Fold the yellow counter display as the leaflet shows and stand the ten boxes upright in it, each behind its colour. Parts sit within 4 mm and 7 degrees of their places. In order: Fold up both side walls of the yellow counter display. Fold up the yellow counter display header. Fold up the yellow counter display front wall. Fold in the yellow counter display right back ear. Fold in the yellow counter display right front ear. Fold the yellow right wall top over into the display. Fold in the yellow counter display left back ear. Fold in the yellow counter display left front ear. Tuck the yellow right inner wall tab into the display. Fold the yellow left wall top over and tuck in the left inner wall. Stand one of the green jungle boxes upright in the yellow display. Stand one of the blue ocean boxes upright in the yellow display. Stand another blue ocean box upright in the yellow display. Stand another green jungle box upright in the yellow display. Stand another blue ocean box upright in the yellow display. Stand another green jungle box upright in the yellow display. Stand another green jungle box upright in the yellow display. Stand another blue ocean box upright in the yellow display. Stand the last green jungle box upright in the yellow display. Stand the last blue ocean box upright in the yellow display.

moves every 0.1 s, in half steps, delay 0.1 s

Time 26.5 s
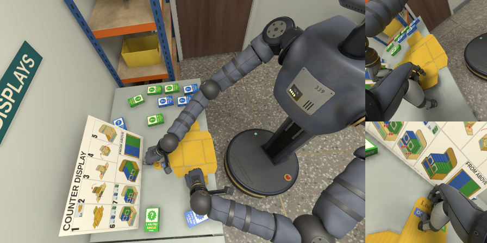C560 R449703311506600501401506491025t516519606i516576608m506544574r490540566l478539560e515654381 L498698287500600496519496402051t515499625i515408626m506457575r490460566l479461559e574646241

Li499498499
R502498499i500496499
R502492499
R502488499i500495499
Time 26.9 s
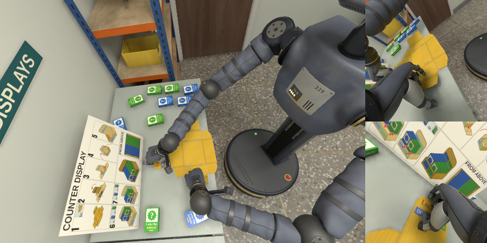C560 R449703311506600501401506491026t516519606i516577608m506544574r490540566l478539560e515655381 L498698287500600496519496402051t515499625i515408625m506457575r490460566l479461559e574646241

R504484499i501494499e494492506
R504478499
R506474500i501493499
R508472499
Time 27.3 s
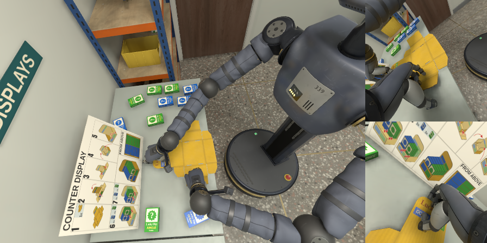C560 R449699311506600501401506491026t516519606i516577608m506544574r490540566l478539560e514653382 L498698287500600496519496402051t515499625i515408625m506457575r490460566l479461559e574645241

R510472499i501493498
R512468498 Li499498501
R516466498i501492498
R521462499
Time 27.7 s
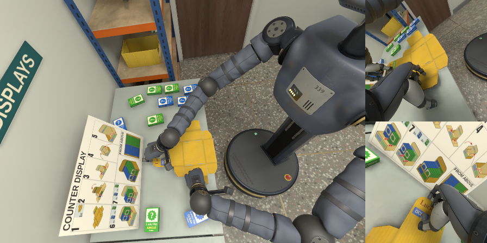C560 R451692312505600501401506491026t516519606i516577608m506544574r490540566l478539560e513652383 L498698287500600496519496402051t515499625i515408626m506457575r490460566l479461559e574645241

R523460500 Li498498500
R529460498i501491497 Li498498499
R534460499
R539462501
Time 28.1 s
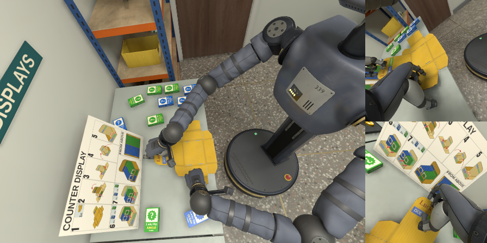C560 R455682312505600501401505491025t516519606i516575607m506544574r490540566l478539560e512651385 L498698287500600496519496402051t515499625i515408626m506457575r490460566l479461559e574645241

R545462501
R551466501
R556468501i500494500e499500509
R561474504i500496501
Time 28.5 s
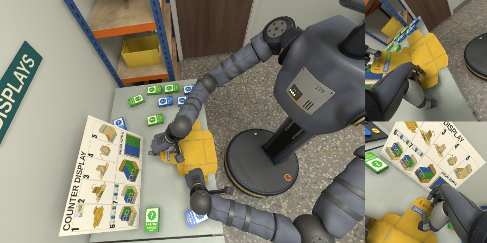C560 R464673313505600500401505491023t516519606i517572605m506544574r490540566l478539560e512651386 L498698287500600496519496402052t515499625i515407625m506457575r490460566l479461559e574645241

R565478504i500497502
R572486506i499500503
R576492505i499501503
R577500507503498497500i499503503
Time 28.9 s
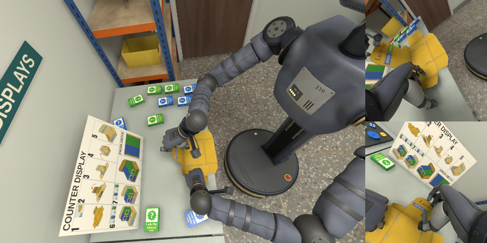C560 R478667314505600500401505491022t516519606i517569605m506543574r490540566l478539560e513653388 L498698287500600496519496402052t515499625i514407625m506457575r490460566l479461559e574645241

R575508507503494497500i499504503
R564516507501488497500i499505503
R553520507501484497500i499506503 Li500500499
R557528511503476497500i498507504e510518528
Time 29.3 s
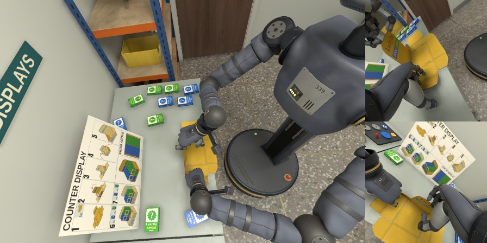C560 R493667316504600500401504486022t516519606i517569606m506544574r490540566l478539560e516657389 L498698287500600496519496402052t515499625i514407625m506457575r490460566l479461559e574645241

R567536514502468495500i498508504e513520538 Li501500500
R563544516503466490500i498509504
R553540513505468490500
R539534509505474490500 L502508499i500501501
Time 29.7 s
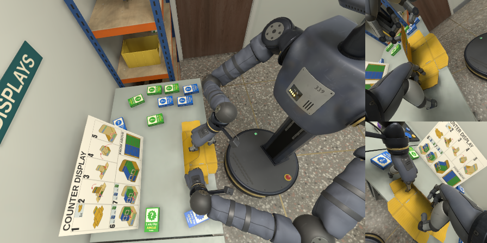C560 R506674318508600503407508464027t516519606i516578610m506544574r490540566l478539560e519661396 L498698287500600496519496402052t515499625i515407625m506457575r490460566l479461559e574646241

R527526505504480492500i500499499
R513516502
R504506501i500497498
Li500501500
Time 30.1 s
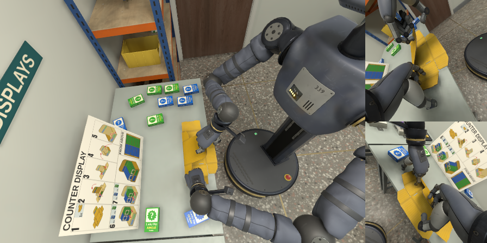C560 R511679320511599507412513454027t516519606i516578609m506544574r490540566l478539560e521664400 L498698287500600496519496402052t515499625i515407625m506457575r490460566l479461559e574646241

R497498499i500497499
R487486498499508503500
R475472494498516505500i500498499
R461452491496526508500 Li500501500
R453438487496530508500e469462460
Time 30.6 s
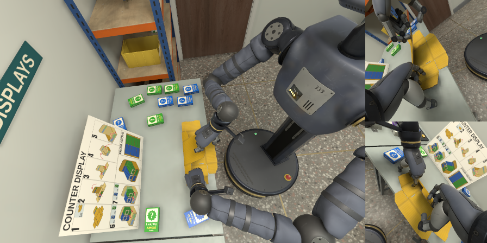C560 R509676319510599505409511459025t516519606i516575608m506544574r490540566l478539560e520663398 L498698287500600496519496402052t515499625i515407625m506457575r490460566l479461559e574646241

R455438488498528505500e448432474
R469452492499520504500t500498500i500502500e444420492 L500504500
R494480502499512509500e466450506 L500486500i501502501
R520512508496506514500e493490515 L499464503
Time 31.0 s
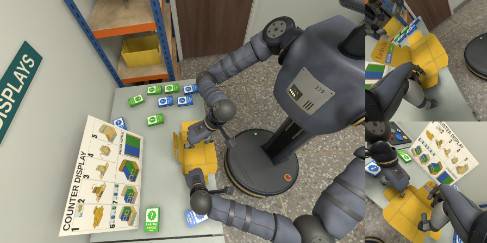C560 R500664317506600502403506477025t516519606i516575607m506544574r490540566l478539560e511651393 L498698287500600496519496402052t515499625i515407625m506457575r490460566l479461559e574645241

R533552516495502521500e513522529 L495446523497504499500
R535580521493504528500e526538542 L491444548497508499500i500499500
R541590532494504532500 L485466577498514501500
R546586539493504534500 L480488592500516500500
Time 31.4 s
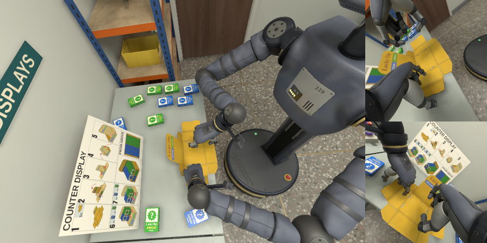C560 R505673319491600499402491481028t516517606i516576607m506544574r490540566l478539560e512653399 L498689291501600495517494402051t515499625i516409626m506457575r490460566l479461559e571642242

R551584541493502534500 L483502583499514498500
R548580540494502532500e534534537 L487506560498510501500
R532566529496502525500 L494522530
R512550517497502516500 L499542509500502500500
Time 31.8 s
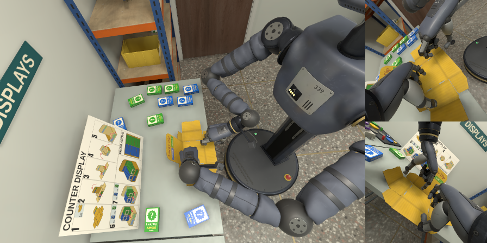C560 R514690328467594494407466484028t516517606i516576607m506544574r490540566l478539560e520662407 L494688308501600493507493400052t515499625i515408626m506457575r490460566l479461559e562641252

R502530506 L499554498
R501512502501500502500 L499552498e503516509
L500532500e503508503
R500498500 L502512499e502502499
